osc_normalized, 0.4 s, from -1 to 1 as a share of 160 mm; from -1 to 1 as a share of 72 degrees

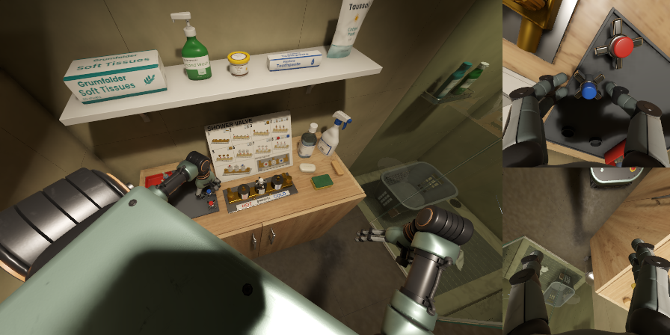R 462 -257 1013, 0 0 -100, 0 100 0, 126, tips 0 -75 146, 12 74 147, -12 74 147. L 368 435 873, 0 -1 -100, -98 21 0, 56, tips 0 37 146, 12 -36 147, -12 -36 146. Base. Head 32 54. Camera 115 40 1661, 50 31 -81, 53 -85 0

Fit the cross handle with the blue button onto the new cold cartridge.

[0.000, 0.000, 0.000, 0.000, 0.000, 0.000, -1.00, 0.000, 0.000, 0.000, 0.000, 0.000, 0.000, 0.000, 0.000, 0.000, -0.005, -0.003, -0.022, 0.000, 0.000, 0.000, 0.20, 0.000, -0.026, -0.002, 0.000, 0.024, -0.004, 0.000, 0.029, -0.004, 0.000, 0.000, 0.000, 0.000, 0.000]
